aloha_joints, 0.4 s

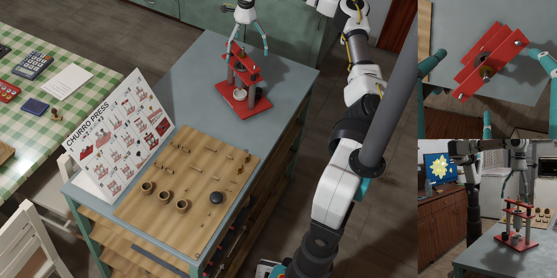R joints 114 64 -110 69 -82 96 -72, 555 -491 276, -1 0 -100, -27 -96 1, 162, tips 0 -87 202, 76 44 202, -76 44 202. Torso joints 459. Base. Camera -22 767 1461, 31 -54 -78, -87 -50 0
[1.981, 1.123, -1.913, 1.199, -1.428, 1.667, -1.249, 0.93, 0.000, -0.087, 0.202, 0.076, 0.044, 0.202, -0.076, 0.044, 0.202, 0.459, 0.000, 0.000, 0.000]

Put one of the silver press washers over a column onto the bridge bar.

[1.993, 1.118, -1.908, 1.191, -1.428, 1.684, -1.251, 1.00, 0.000, -0.096, 0.200, 0.083, 0.048, 0.200, -0.084, 0.048, 0.199, 0.459, 0.000, 0.000, 0.000]
